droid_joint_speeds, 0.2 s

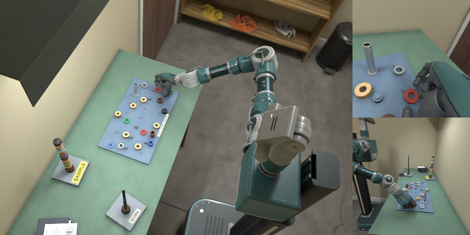R joints 20 89 -51 101 30 -28 111, 504 -474 26, 36 29 -89, 67 -74 3, 25, tips 17 19 107, 17 74 108, 6 43 74, -10 40 66, -21 39 59. Torso joints 645. Camera 335 460 1332, 3 -52 -85, -97 -22 10

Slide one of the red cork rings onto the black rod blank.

[0.01, -0.02, 0.00, -0.06, 0.12, 0.07, -0.22, 0.74, 0.000, 0.000, 0.000, 0.000, 0.000, 0.000, 0.000, 0.000, 0.000, 0.000, 0.000, 0.000, 0.000, 0.000, 0.000, 0.000]
